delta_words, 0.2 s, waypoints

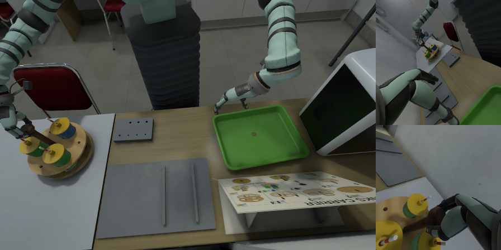R -594 541 325, 0 100 0, 16 0 -99, 21, tips 14 18 104, 20 54 105, 8 51 105. L 124 489 366, 0 100 0, 99 0 10, 81, tips 13 10 103, 17 -88 105, 3 -90 106. Base. Camera 756, -4 85 53, 100 4 0

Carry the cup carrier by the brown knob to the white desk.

R right 1 down 3 away 1 tipaway 0 close 15t503534487i497481493m497484491 L right 1 away 1 tipaway 0t500500500i500499500m500499500 B500500500
